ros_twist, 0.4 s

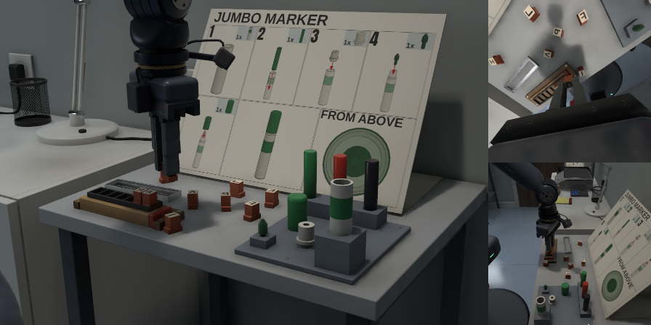R 426 163 87, -1 0 -100, 1 -100 0, 15. Base. Camera 58 -608 345, 51 81 -29, 84 -54 -2

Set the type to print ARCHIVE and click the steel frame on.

twist: {linear: {x: -0.042, y: 0.070, z: -0.008}, angular: {x: -0.02, y: 0.00, z: -1.50}}
gripper: {position: 0.008}
cmd_vel: {linear: {x: 0.000, y: 0.000}, angular: {z: 0.000}}
